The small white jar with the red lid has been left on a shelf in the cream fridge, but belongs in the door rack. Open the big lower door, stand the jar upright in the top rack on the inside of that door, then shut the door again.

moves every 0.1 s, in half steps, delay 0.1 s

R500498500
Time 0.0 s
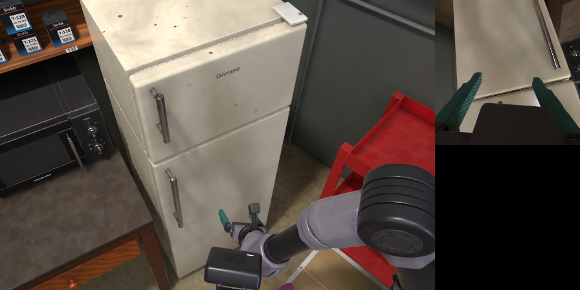C551 R512750390479560577403475494080e566626323

R492496506498498494500
R482490518498492486500
R465486535495484474500
R453484551487474462500
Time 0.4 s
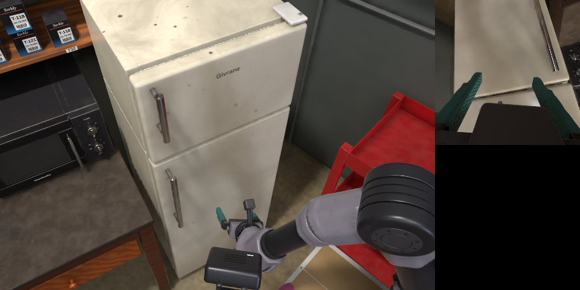C551 R509749392481563576402481490080e566626323

R447488555483464460500
R449492551481456466500
R453496543481452474500
R453500541482450482500
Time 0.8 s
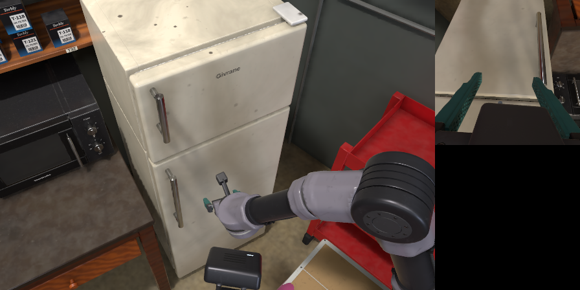C551 R499747403481576562406504466080e567626329

R451502537482448488500
R447506535486448498500
R443510535490446508500
R437520535496448518500e514530590
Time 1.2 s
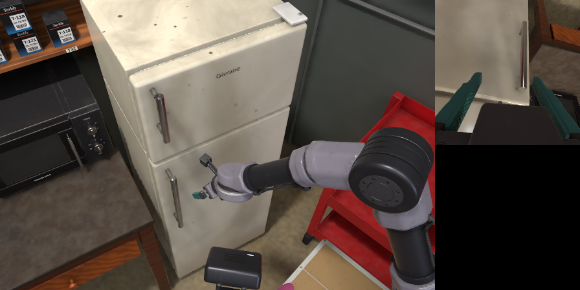C551 R489748411467583544424504435080e570629343

R431538541503458528500
R431556533507468532500
R448556517511484526500
R470546511516498520500
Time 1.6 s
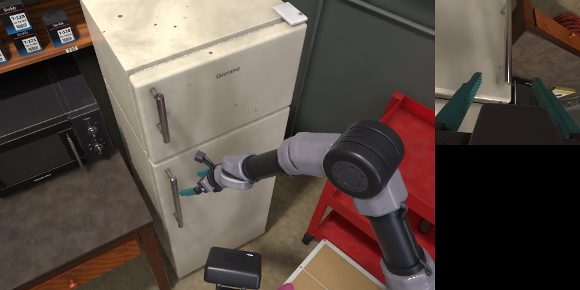C551 R476757419442574534444494417080e564636354

R476538506518504518500
R484530508518506516500
R486518504520508514500
R490504500518508510500
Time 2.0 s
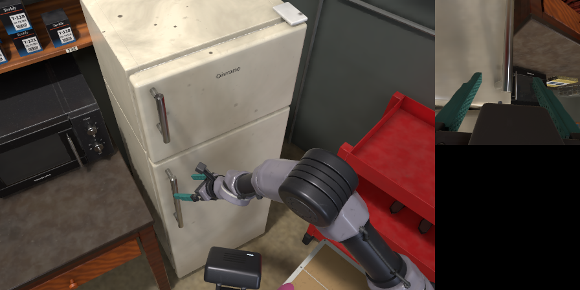C551 R471764421435562543443497418080e544645345

hold
hold
hold
hold
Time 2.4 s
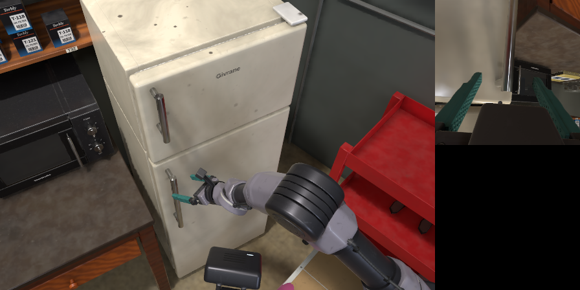C551 R470765421434557549440500420080e538649340

hold
hold
R500498496
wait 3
R490506506500500500493
R480516514500500500481
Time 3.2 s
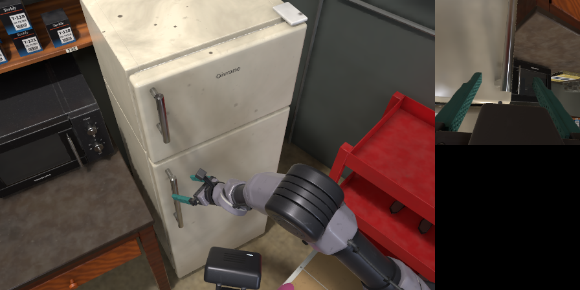C551 R470765421434557549440500420080e538649340

R468528521
R459534527500500500470
R457538529
R459536529500500502494
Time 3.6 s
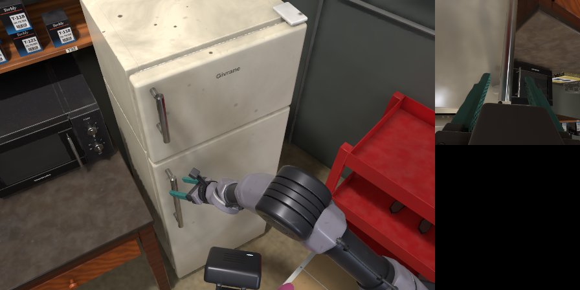C551 R464770425434558549441500420050e533655343

R466528521
R476520516
R488508508
R496502504
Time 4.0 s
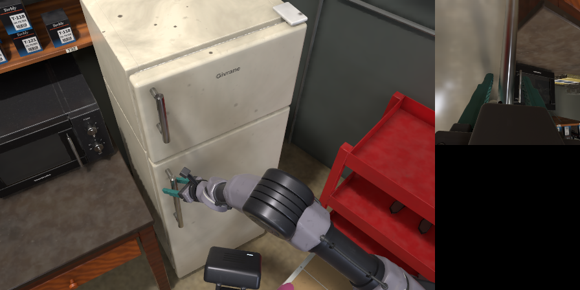C551 R457776430434557548441499420044e528663347

hold
R500498498500500500460
R500498498500500500460
R500498498500500500460
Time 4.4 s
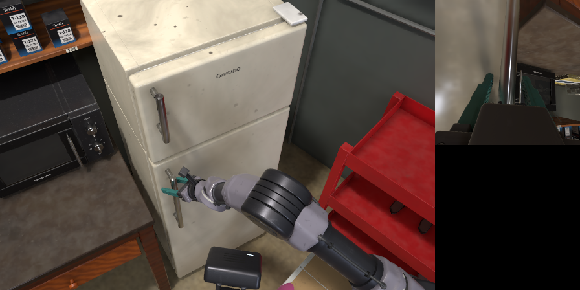C551 R456777431434557549441499420044e528664348

R502498498500500500465
hold
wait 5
R504498490500496500500
R512498478500494500500
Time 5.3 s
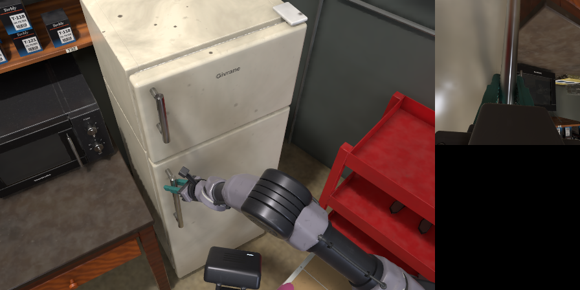C551 R456777431434557549440500420022e528664348

R525498462500488500500
R539498445500484500500
R555498427500480500500
R566498421500478500500
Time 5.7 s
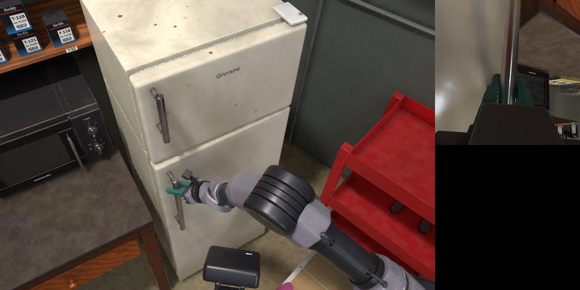C551 R460777427431557544446500416022e530661348

R570498423500476500500
R576498423500476500500
R584498424500474500500
R585498428500472498500
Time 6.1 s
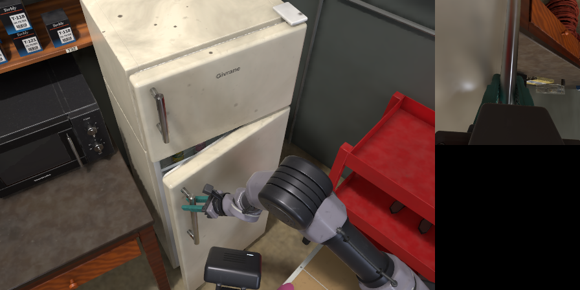C551 R474777411424557532461500408022e537654349

R589498432500472498500
R593498436500470498500
R597498440500470500500
R597498444500470500500
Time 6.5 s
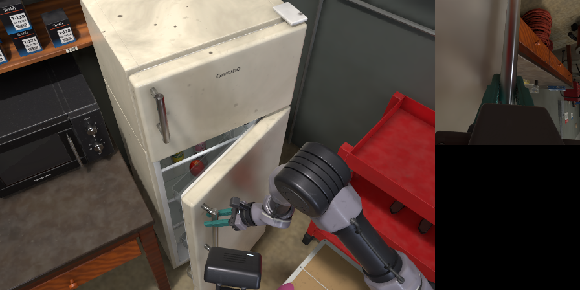C551 R492777397420557517480500402022e544649353

R601498448500470500500
R603498454500470498500
R605498458500470498500
R607498464500470500500
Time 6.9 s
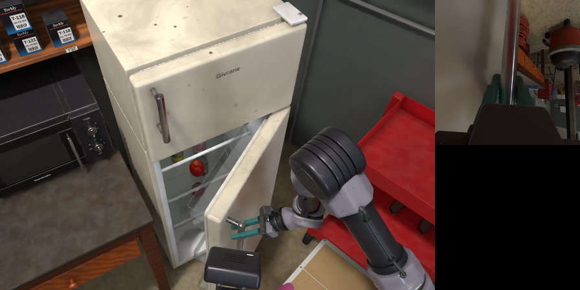C551 R512777386418557500500500400022e552647361

R607498468500470500500
R600498476500472500500
R588498482500478500500
R574498487500480500500
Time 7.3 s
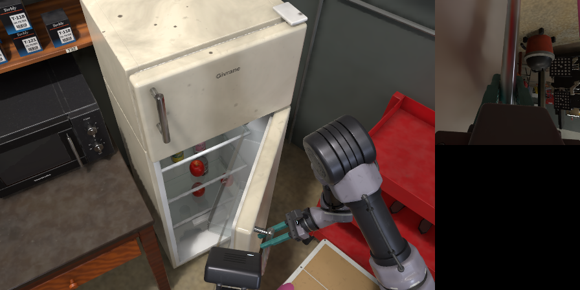C551 R534777379420557484519500402022e559649370

R558498491500486500500
R542498495500490500500
R526498497500494500500
R512498498
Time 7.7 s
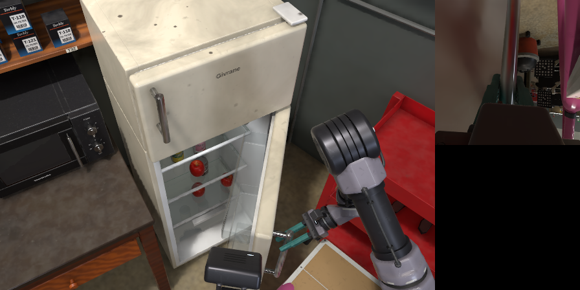C551 R546777377422557475530500405022e563651376

hold
R500498500500500500500
hold
R500498500500500500524
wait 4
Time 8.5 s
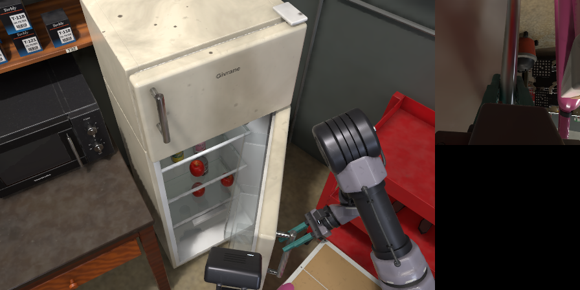C551 R548777377422557474531500405022e564651377

hold
hold
R500498498
R508492500
R522482504
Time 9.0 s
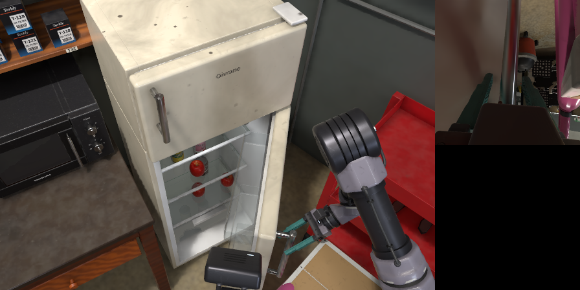C551 R548777377422557474531500405046e564651377

R536464511
R544446515500504498500e537458475
R542426521500508498500e547440451
R530410525500514500500e555424427
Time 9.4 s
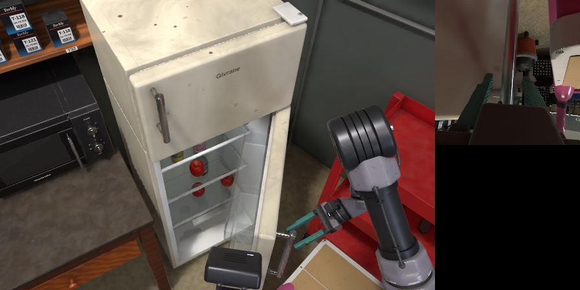C551 R555769380422558476529500404046e569645374

R507404530494524500505e562420413
R483408536484536500500e558428405
R463420541478546500510e550442411
R451434547476550504500e540456423
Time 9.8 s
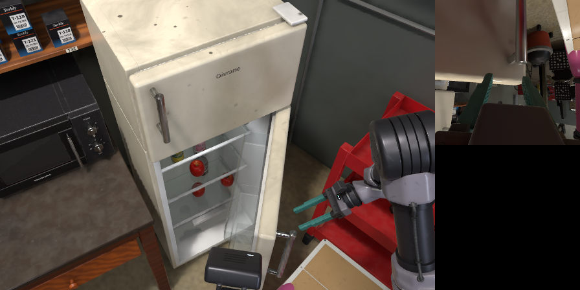C551 R556750387419557488510493401047e581630357

R441446549476550506506e527470439
R439456551476550508500
R439466549478550508508
R439472549480552510500
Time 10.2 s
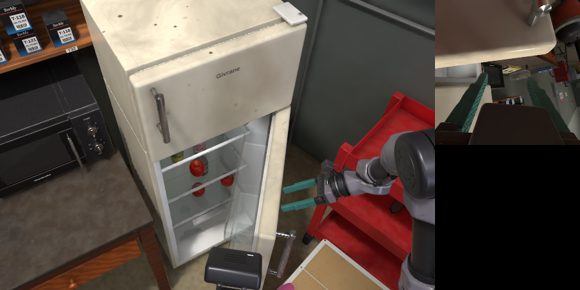C551 R544740397416554507476475406070e587623344

R439478547480552512508
R443484545480550512500
R447490545482550514500
R451496541484552514500e472502483
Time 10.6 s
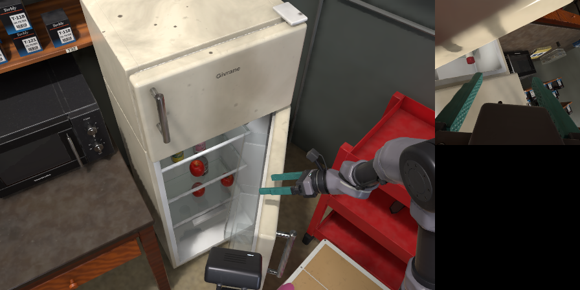C551 R532736407418550529448459425078e588621338

R459504537484552514500
R465510531484552514500
R475516528486552514500
R482522520486548512500
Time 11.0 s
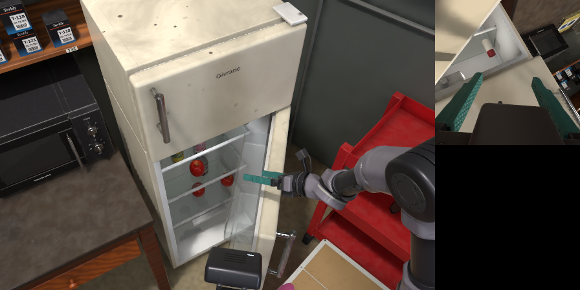C551 R524736414428547551431445453078e582622335

R492522514490542510500
R498518506492530508500
R502512502496518504500
hold
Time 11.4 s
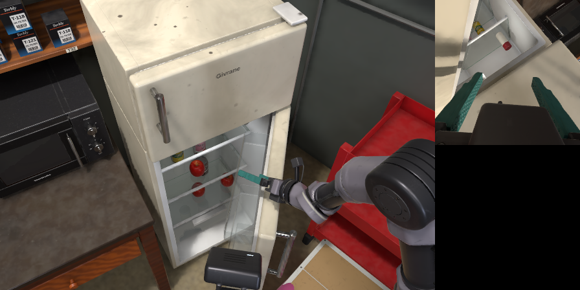C551 R523741417440547565426437476078e575624334

R500500500500504500500
hold
hold
hold
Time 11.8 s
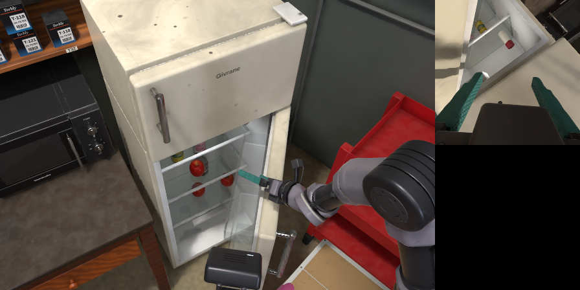C551 R523741417441547566425437478078e573624333

hold
hold
R498500500
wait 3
R490498500494506506500
R478498502488514514500
